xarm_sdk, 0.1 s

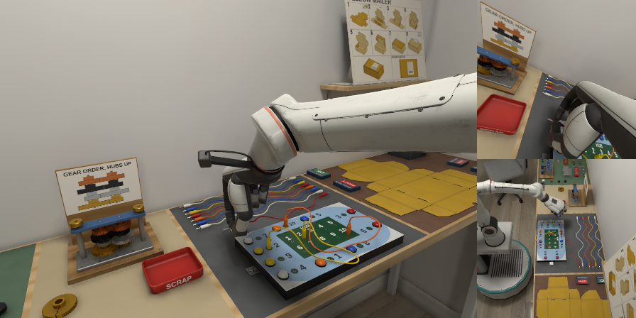R 585 67 78, 8 11 -99, 96 -26 5, 0, tips 25 53 155, 26 77 157, 9 64 89, -15 61 79, -31 59 72. Base. Camera 91 312 419, 84 -45 -31, -48 -88 -3
arm.set_servo_cartesian([584.7, 66.5, 77.5, 177.4, -7.0, 75.0])
arm.set_gripper_position(0)
arm.move_thumb(24.9, 53.0, 154.6)
arm.move_index(26.2, 76.9, 156.6)
arm.move_middle(9.2, 64.1, 88.7)
arm.move_ring(-14.7, 61.0, 79.1)
arm.move_little(-31.5, 59.1, 71.9)
base.move(0.0, 0.0, 0.0)

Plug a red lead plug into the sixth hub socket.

arm.set_servo_cartesian([540.8, 59.4, 102.1, 177.6, 1.4, 73.4])
arm.move_thumb(25.3, 57.7, 151.7)
arm.move_index(27.0, 71.5, 153.7)
arm.move_middle(9.2, 64.1, 88.6)
arm.move_ring(-14.2, 60.8, 79.2)
arm.move_little(-30.8, 59.1, 71.9)
base.move(-0.2, -0.2, 0.0)
